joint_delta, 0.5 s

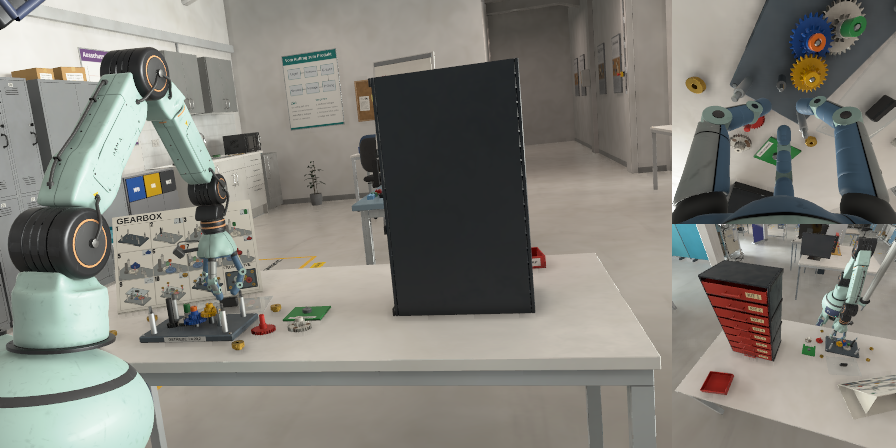R joints -21 27 108 -6 36 -4, 418 172 98, 0 0 -100, 87 49 0, 34, tips 0 -25 146, 21 12 146, -21 12 146. Torso joints 205. Base. Camera -524 -1008 472, 75 64 -16, 63 -77 -12

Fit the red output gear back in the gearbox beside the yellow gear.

R609511503528481370501t500499500i501500500m500500500 B500500500
